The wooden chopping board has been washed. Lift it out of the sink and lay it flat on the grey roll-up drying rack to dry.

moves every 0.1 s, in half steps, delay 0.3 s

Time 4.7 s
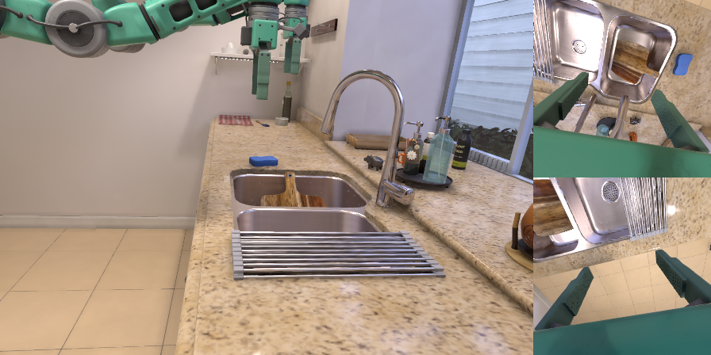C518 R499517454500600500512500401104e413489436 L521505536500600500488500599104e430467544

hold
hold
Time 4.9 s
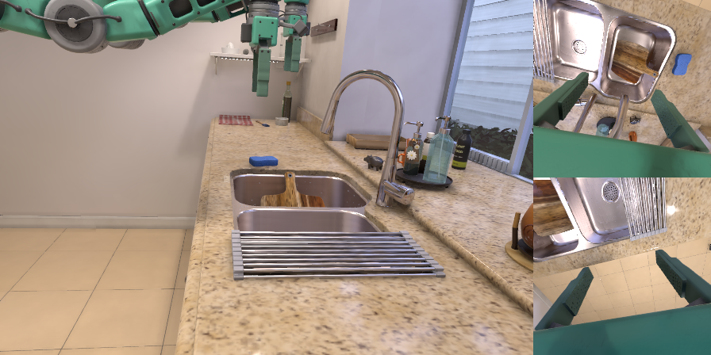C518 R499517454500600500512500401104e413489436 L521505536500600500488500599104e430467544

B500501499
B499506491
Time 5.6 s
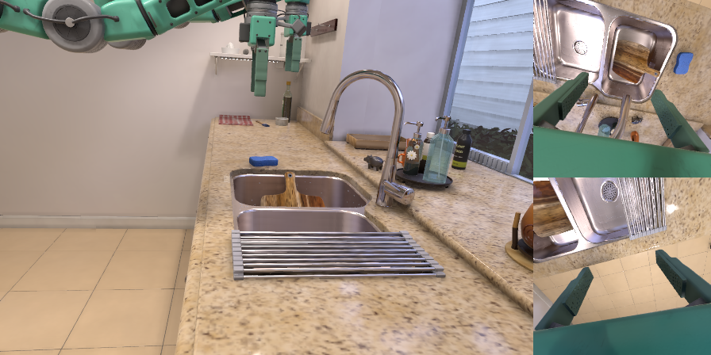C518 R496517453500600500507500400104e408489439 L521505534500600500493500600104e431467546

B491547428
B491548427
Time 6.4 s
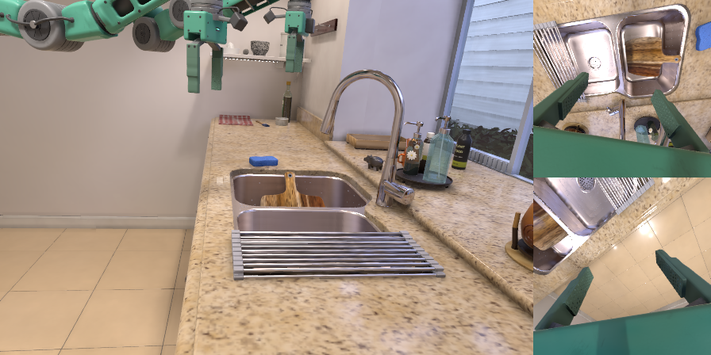C518 R467517451500600500469500405104e380489472 L521505516500600500531500595104e443467561

hold
hold
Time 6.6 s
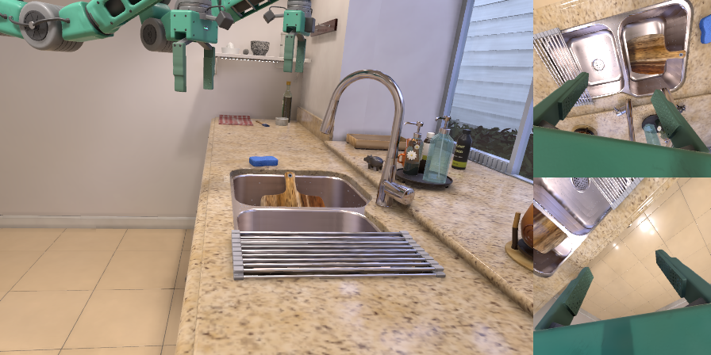C518 R462517451500600500463500407104e378489477 L521505512500600500537500593104e445467563

hold
hold
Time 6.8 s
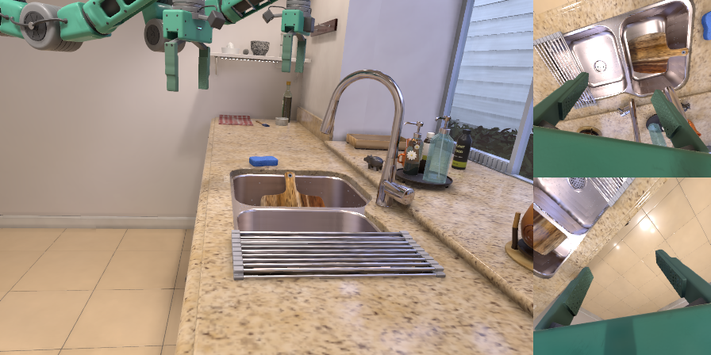C518 R460517451500600500461500408104e377489478 L520505511500600500539500592104e445467563

hold
hold
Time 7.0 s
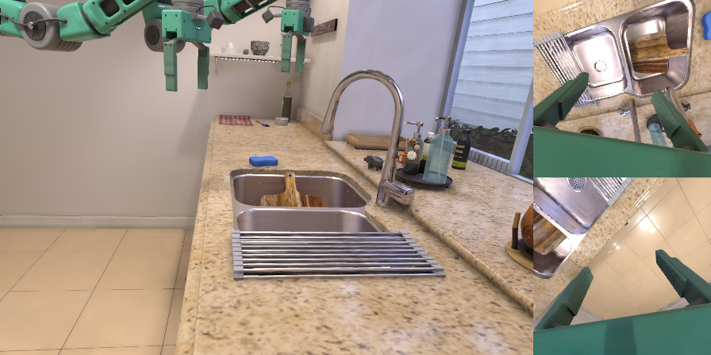C518 R460517451500600500461500408104e377489477 L520505511500600500539500592104e445467563

Re500498500 L498530529500536500474e490532515
L493560557502574500500e478554533
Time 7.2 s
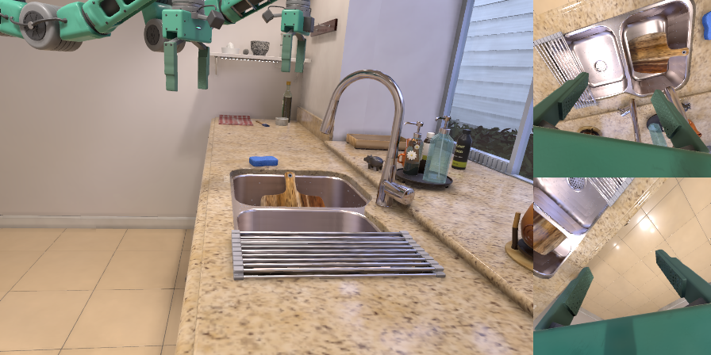C518 R460517451500600500461500408104e377489477 L520505511500600500539500592104e445467563

Re500500500 L488584580502598500500e467564545
L490584582500606500500e464558547
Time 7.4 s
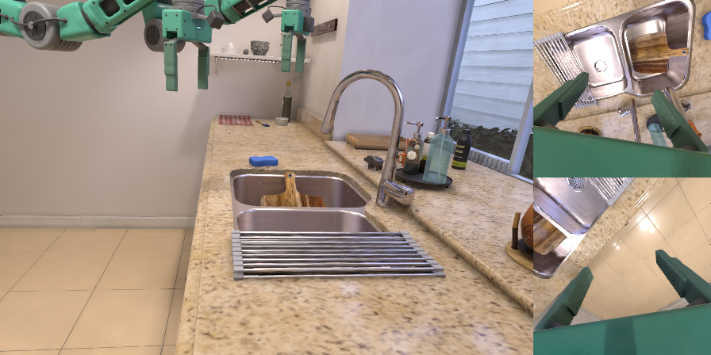C518 R461516451500600500461500408104e377489477 L520506513500600499547500588104e444469564

Re500500500 L491588584500608502500e463562545
L491588584502608500500e463558543
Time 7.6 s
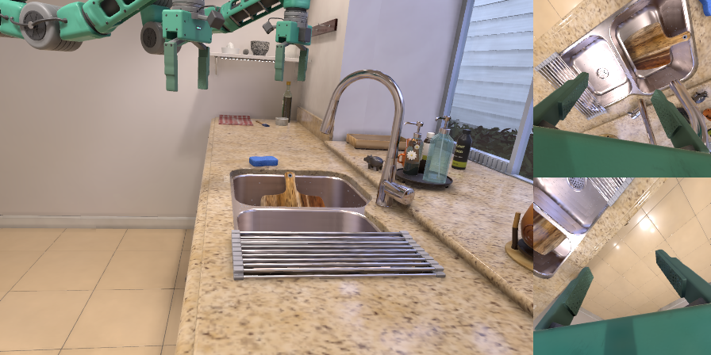C518 R460517451500600500461500408104e377489477 L519515521500600500575500567103e441476569

Re500500500 L491586584500610500500e463558541
L491590586500612500500
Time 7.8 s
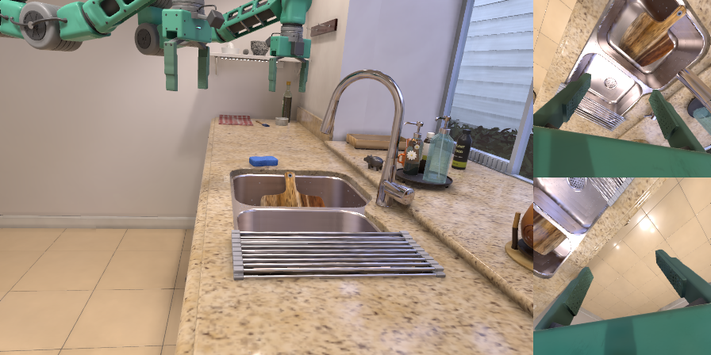C518 R460517451500600500461500408104e377489477 L518524530500600500594500533087e437482574

L493588584502610500500
Re500498500 L494586581502610500500e468534530
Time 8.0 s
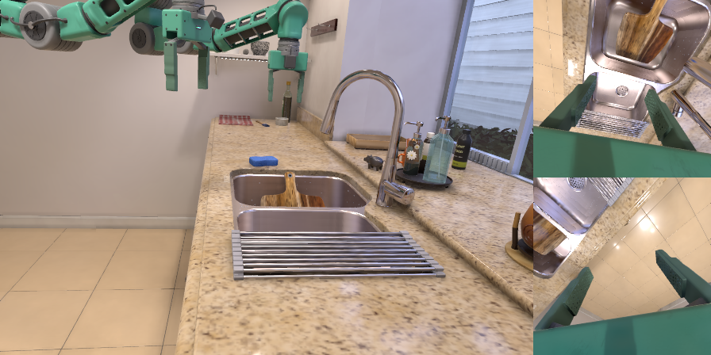C518 R460517451500600500461500408104e377489477 L517533539500600500600500494078e433488578

L500584579500612500500
L506584576500612500500
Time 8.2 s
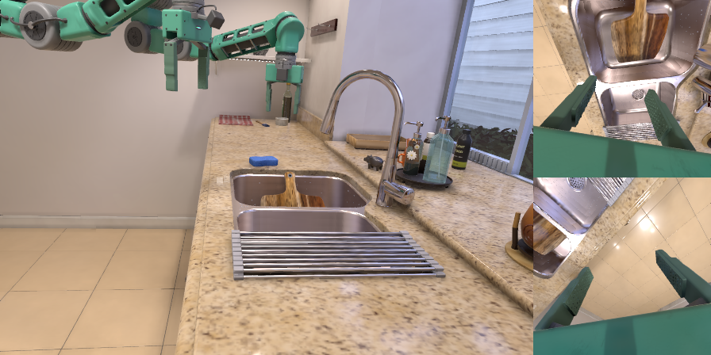C518 R460517451500600500461500408104e377489477 L516543548500600500589500455078e429492582

L513580567500610500500
L522580562500610500500
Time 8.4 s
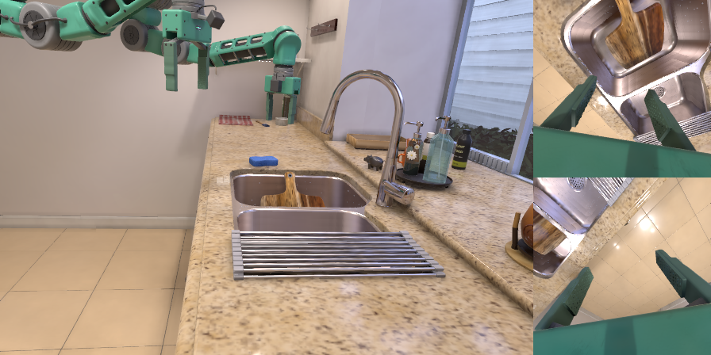C518 R460516451500600500461500408104e377489478 L516552556500600500564500424078e426495585

L532574556500610498500
L535574552502610498500
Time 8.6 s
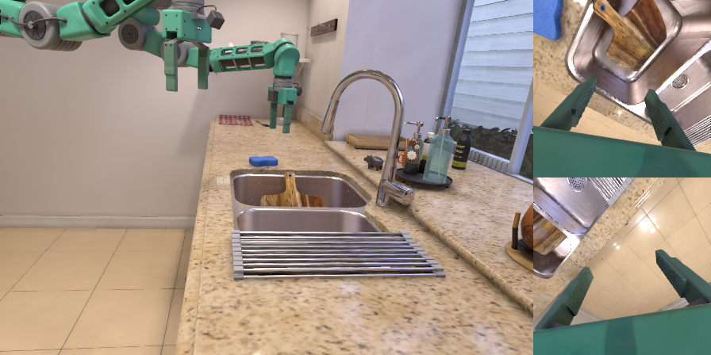C518 R460517451500600500461500408104e377489478 L517561563499600500529500404078e426497587

L537574552502610498500
L541576549500610500500e545496506
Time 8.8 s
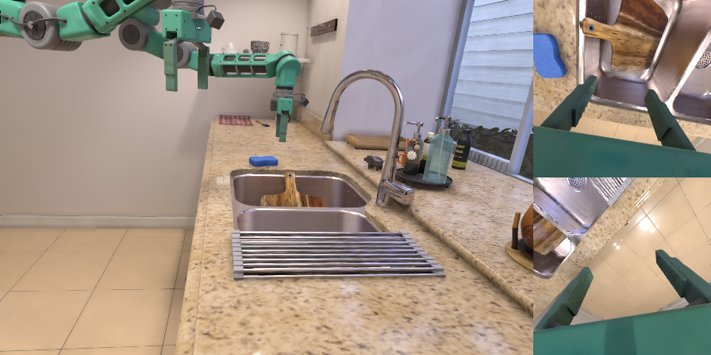C518 R460517451500600500461500408104e377489478 L520568569499600499490499400078e428498588

L541582549500612500500
L540590547500608498500
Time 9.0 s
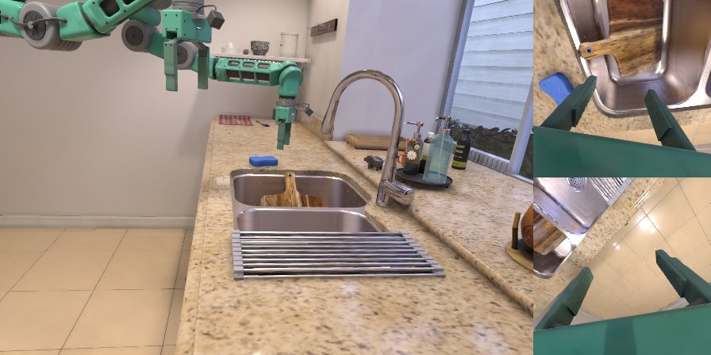C518 R460517451500600500461500408104e377489478 L524576575500600500452500412078e432498588

Re500498500 L534594542500596498500e552520509
L529586535500578498500e547520508
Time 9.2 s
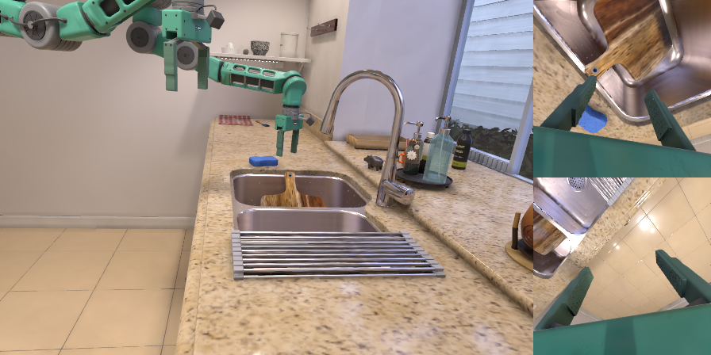C518 R460517451500600500461500408104e377489478 L528585580499600500421499438078e438498589

L519554520500546498500e531516504
L507518507
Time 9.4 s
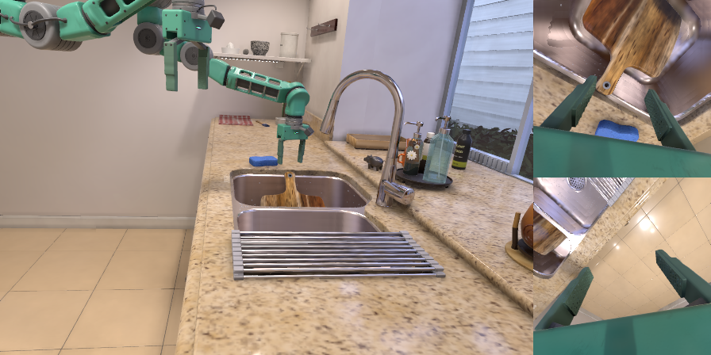C518 R460517451500600500461500408104e377489478 L532595585499600500405499469078e443499590

hold
L500500498500500500500
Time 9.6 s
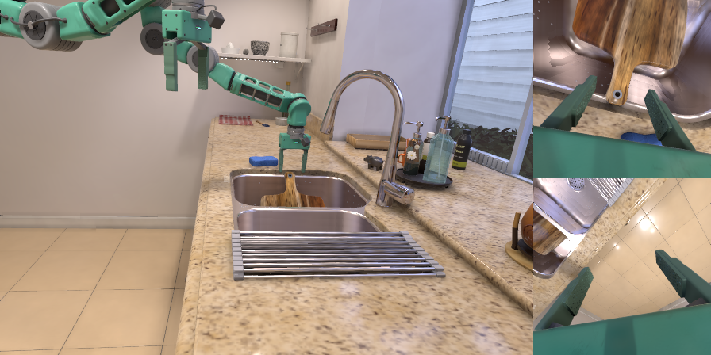C518 R461517451500600500461500408104e377489477 L534602587500600500401499488078e447501591

hold
hold
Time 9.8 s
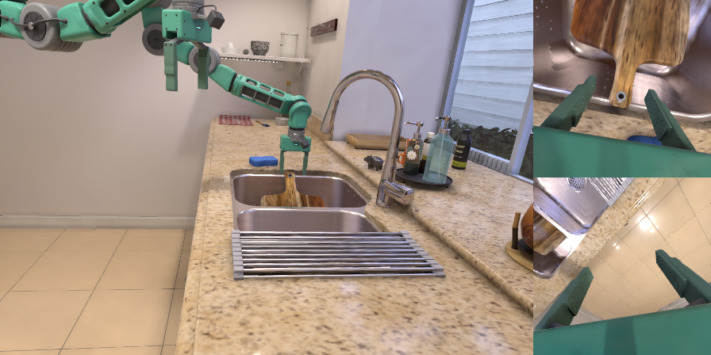C518 R460517451500600500461500408104e377489477 L534602587500600500401500489078e447501591

L497516504500500500482
L495534509
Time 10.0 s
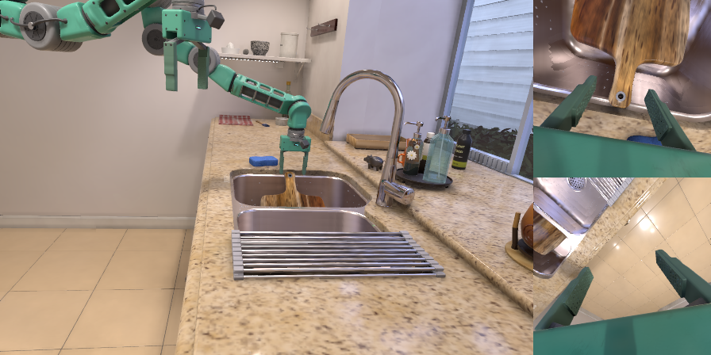C518 R460517451500600500461500408104e377489477 L534602587500600500401500490078e447501591

Re500498500 L495552511e510518503
Re500496500 L499558508e516520502
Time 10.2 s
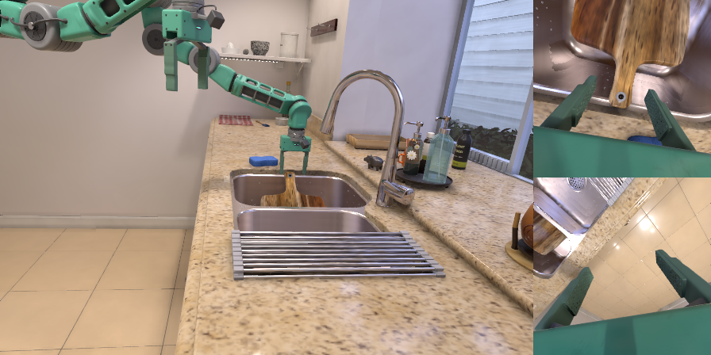C518 R460517451500600500461500408104e377489477 L534603587500600499401500490078e447501591

L498554502
L500544500
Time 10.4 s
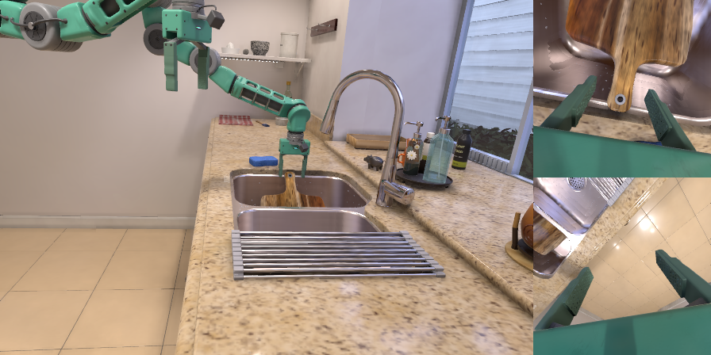C518 R460517451500600500461500408104e377489477 L533608589500600500401500490076e449503591

L500530500
L500516500
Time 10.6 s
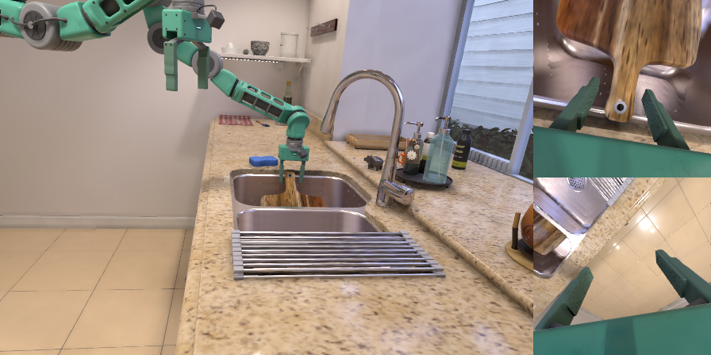C518 R460517451500600500461500408104e377489478 L533614589500600499401500489061e451504591

hold
hold
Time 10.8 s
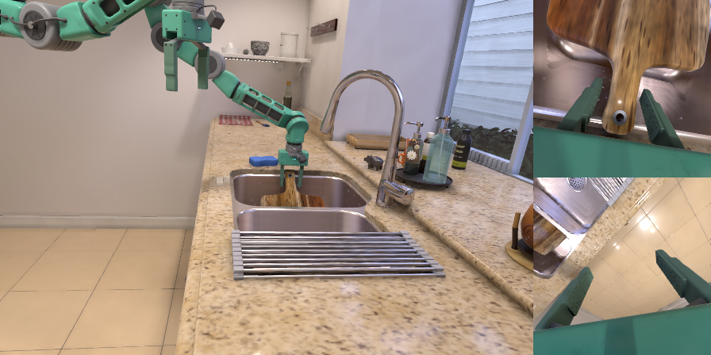C518 R460517451500600500461500408104e377489478 L533618589500600500401500489060e453504591

hold
L502500500502500500460
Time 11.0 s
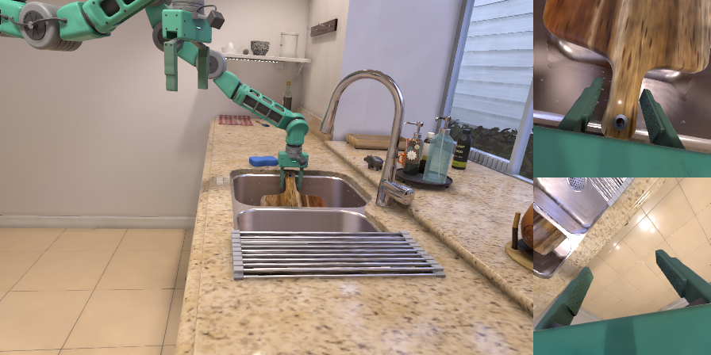C518 R460517451500600500461500408104e377489478 L533618589500600499401500489060e453504591

L500500500500500500460
L500500500500500500460
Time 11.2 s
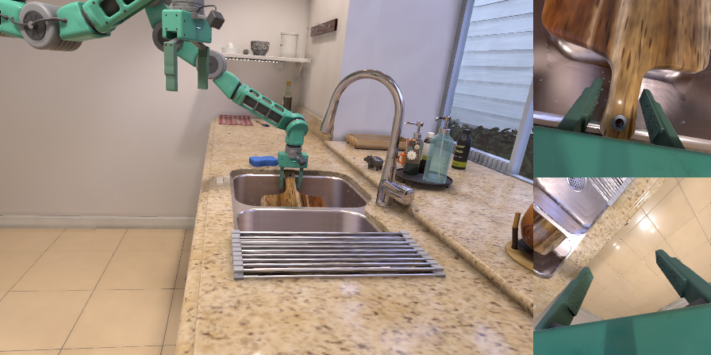C518 R460517451500600500461500408104e377489478 L533618589500600499401500489060e453504591

hold
hold
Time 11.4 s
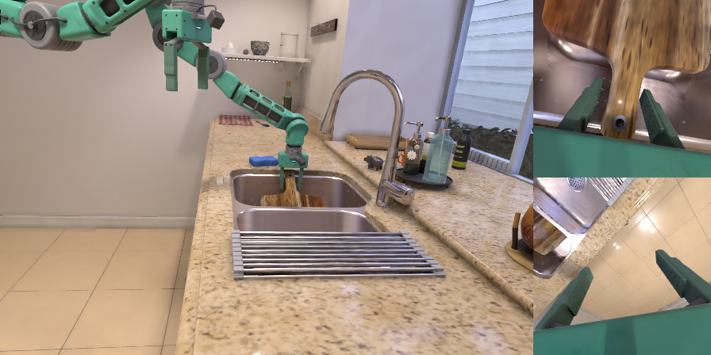C518 R460517451500600500461500408104e377489478 L533618589500600500401500490060e453504591

L500500500500500500460
L500500500500500500460
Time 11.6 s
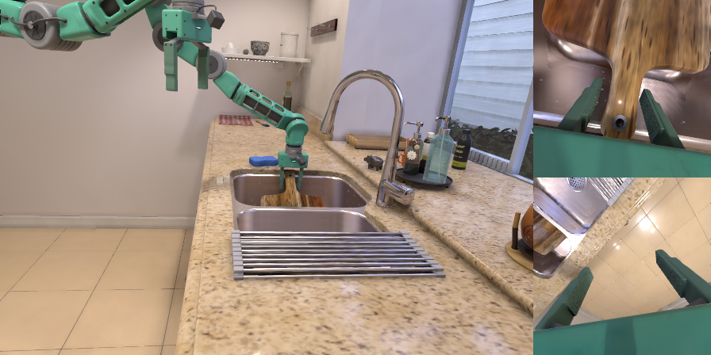C518 R460517451500600500461500408104e377489478 L533618589500600500401500489056e453504591

L502500500500500500460
L500498500
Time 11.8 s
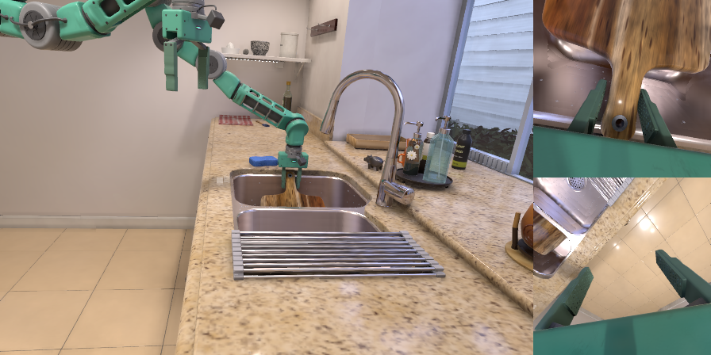C518 R460517451500600500461500408104e377489478 L533618589500600500401500489041e453504591

L500488498
L499474496
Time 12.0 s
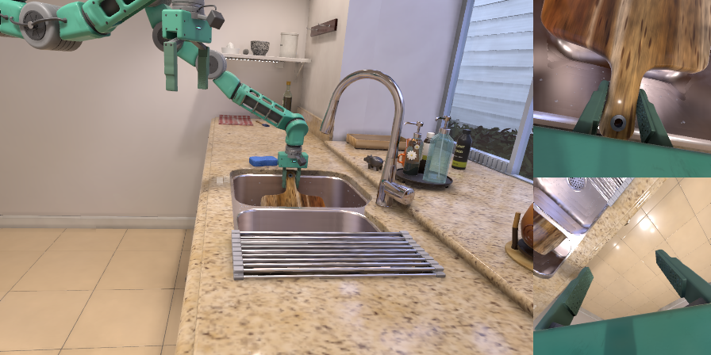C518 R460517451500600500461500408104e377489478 L533618589500600500401500489041e453504591

L501450492e467508498
L500428488
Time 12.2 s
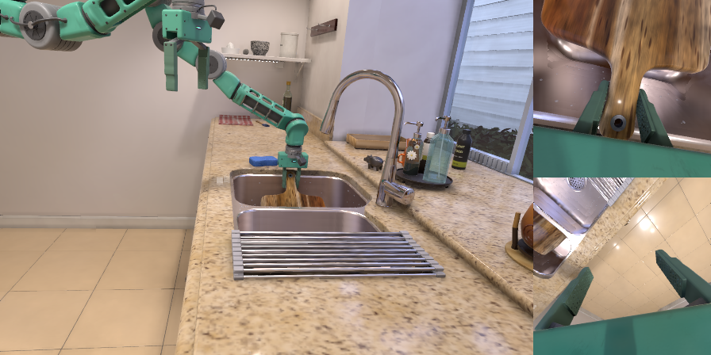C518 R460517451500600500461500408104e377489478 L533618589500600500401500489041e453505591

L500408484496500499500
L500394482494498499500
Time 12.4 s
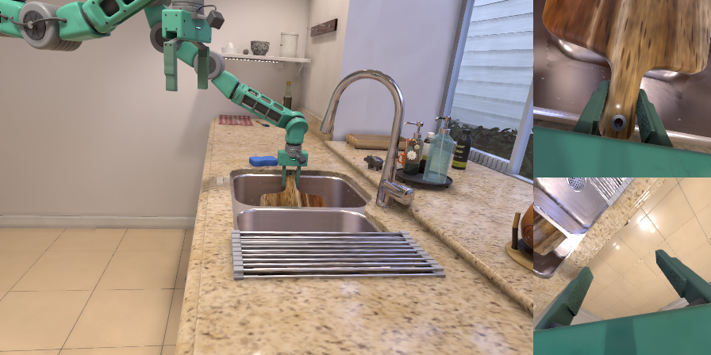C518 R460517451500600500461500408104e377489478 L533614588500600501401500489041e450505591

L498384486
L496380488494496499500
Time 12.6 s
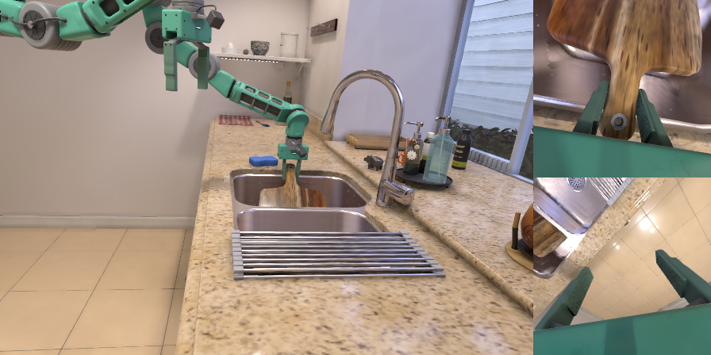C518 R460517451500600500461500408104e377489478 L532605587500600501401500490041e445506590

L493380493
L493382493494496499500
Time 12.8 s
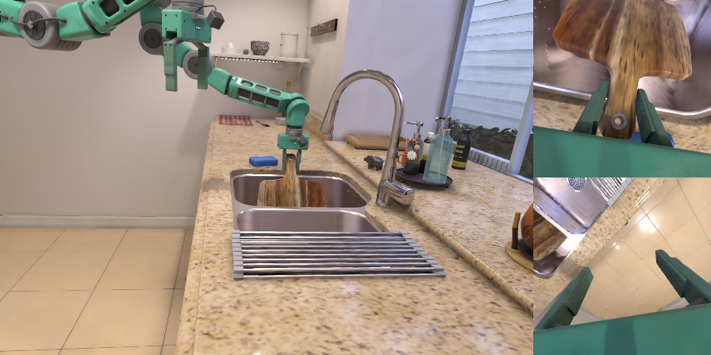C518 R460517451500600500461500408104e377489478 L531594585500600501401500489041e441505590

L493382495494494499500
L495378495494492497500
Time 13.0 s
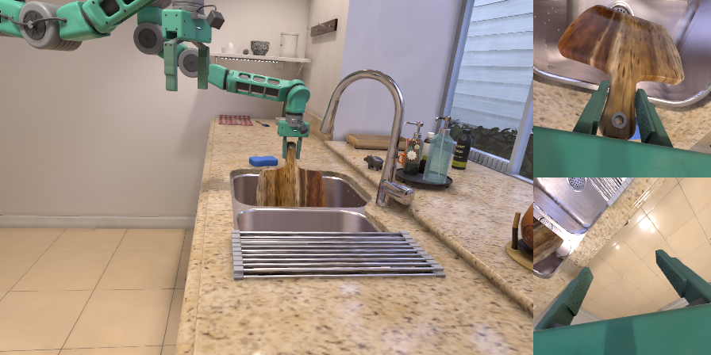C518 R460517451500600500461500408104e377489478 L530582585500600500401500488041e437503590

L495380495496488497500
L495380495498484496500
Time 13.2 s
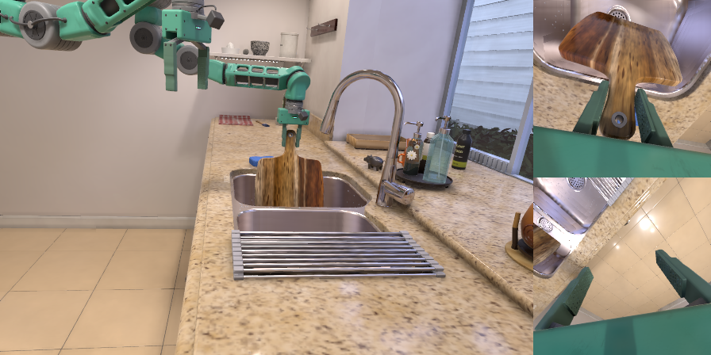C518 R460517451500600500461500408104e377489478 L529570584499600499401499486041e435501591

L495376493498478496500
L495378493498476496500
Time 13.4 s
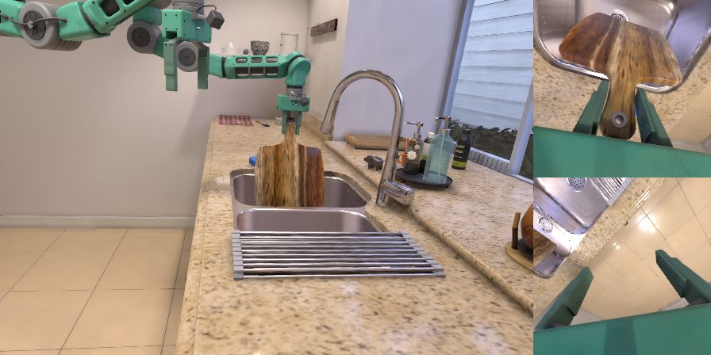C518 R460517451500600500461500408104e377489478 L528558584499600499402499483041e434498591

L495384491496476497500
L494394487496476497500
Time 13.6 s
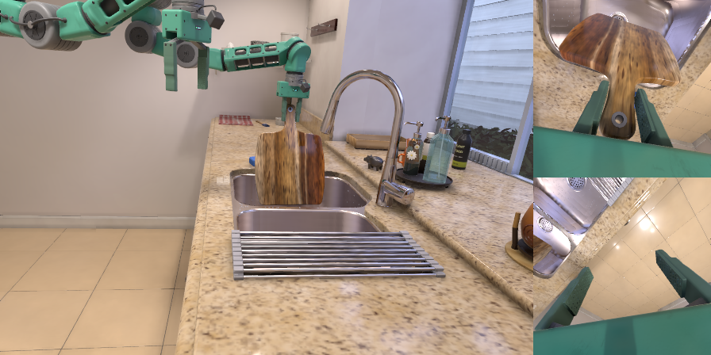C518 R460517451500600500461500408104e377489478 L526546583499600499403499476041e434495590

L496414482498474496500
L497432476498472496500
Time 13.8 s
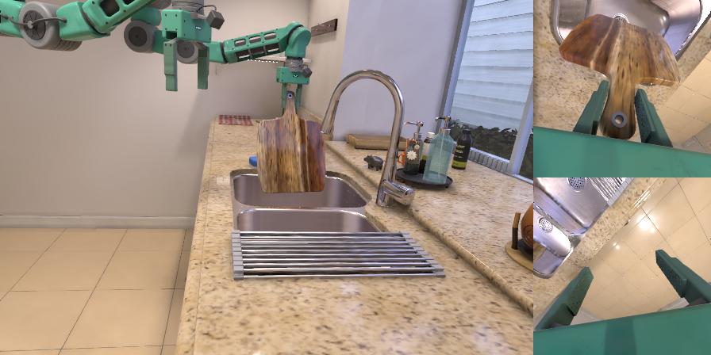C518 R460517451500600500461500408104e377489478 L525535583499600499405499467041e434491590

L496450470498468496500
L497460464498464498500
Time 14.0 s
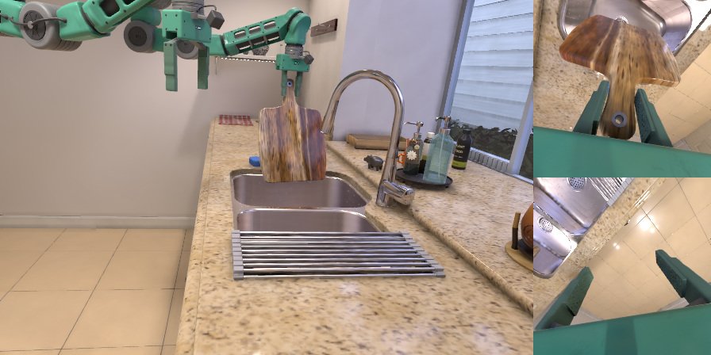C518 R460517451500600500461500408104e377489478 L525526581500600499409499459041e434488590

L496470456498462498500
L496478454496464499500
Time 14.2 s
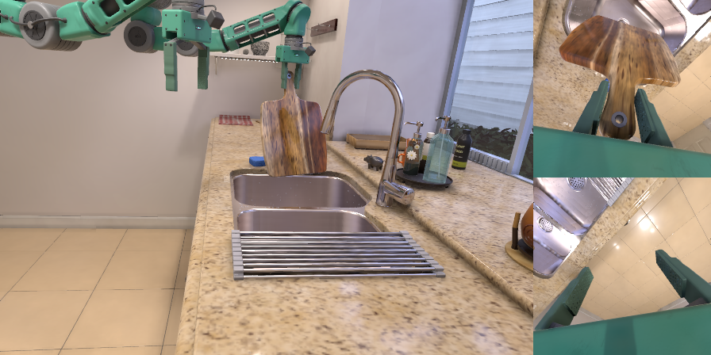C518 R460517451500600500461500408104e377489478 L524521578501600499414500449041e434486589

L494482454496464497500
L496486454496462499500
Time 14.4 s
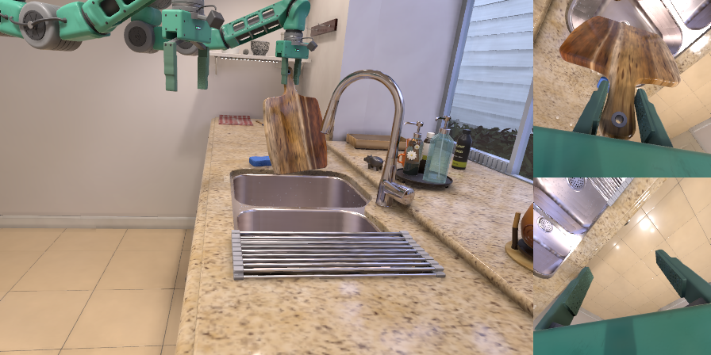C518 R460517451500600500461500408104e377489478 L523518574501600500422501437041e435485588

L498486450496462499500
L499488448496464499500
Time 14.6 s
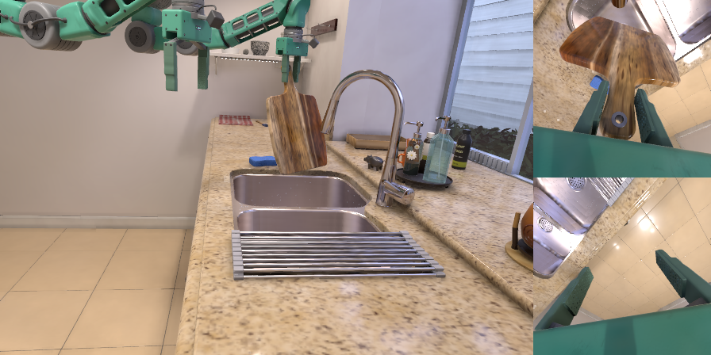C518 R460517451500600500461500408104e377489478 L523517569501600499432501427041e435486586

L501488445496464497500
L503492443498462498500e512502480
